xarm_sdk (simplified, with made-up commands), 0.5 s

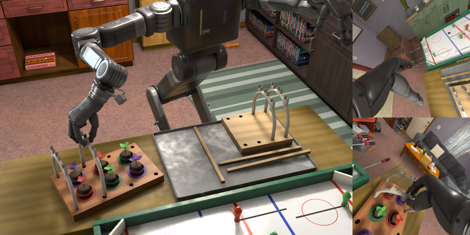R 405 -691 201, 0 -6 -100, 1 -100 6, 8, tips 15 33 124, 24 56 126, 6 57 125, -10 43 56, -22 41 51. L 599 80 426, 0 0 -100, -100 0 0, 96, tips 15 12 123, 21 -106 124, 4 -106 125, -13 -107 122, -28 -104 102. Base. Camera 1406 -931 979, -71 40 -58, 50 87 -2
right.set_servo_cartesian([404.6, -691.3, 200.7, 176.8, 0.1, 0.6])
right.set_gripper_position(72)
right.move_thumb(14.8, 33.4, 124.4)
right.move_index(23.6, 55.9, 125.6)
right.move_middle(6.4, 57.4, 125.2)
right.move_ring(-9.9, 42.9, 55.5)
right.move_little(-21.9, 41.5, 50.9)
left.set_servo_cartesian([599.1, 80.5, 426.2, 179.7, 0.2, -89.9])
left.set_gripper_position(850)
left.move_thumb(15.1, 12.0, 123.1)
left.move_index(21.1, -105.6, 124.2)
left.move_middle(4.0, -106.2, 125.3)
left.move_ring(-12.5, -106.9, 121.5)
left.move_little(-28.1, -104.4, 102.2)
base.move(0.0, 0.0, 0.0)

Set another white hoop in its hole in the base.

right.set_servo_cartesian([404.6, -691.5, 191.1, 176.9, 0.1, -0.7])
right.set_gripper_position(0)
right.move_thumb(17.8, 44.5, 121.4)
right.move_index(21.6, 47.0, 122.6)
right.move_middle(6.2, 53.9, 123.7)
right.move_ring(-10.0, 43.1, 55.2)
right.move_little(-21.2, 40.7, 51.5)
base.move(0.1, 0.0, 0.0)
